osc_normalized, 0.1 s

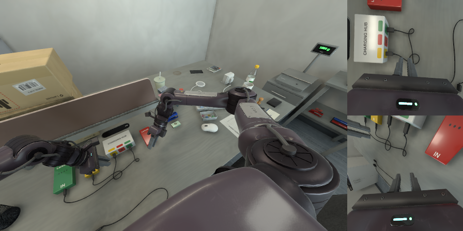R 439 -108 103, -23 59 -78, 42 -66 -62, 25. L 475 110 102, 0 -39 -92, -100 3 -1, 11. Base. Camera 123 -44 667, 57 -37 -74, -54 -84 0

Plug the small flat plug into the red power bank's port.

[-0.028, -0.046, 0.010, 0.049, 0.009, 0.044, 0.55, -0.138, 0.074, -0.007, 0.048, 0.002, 0.002, 0.77, 0.000, 0.000, 0.000]
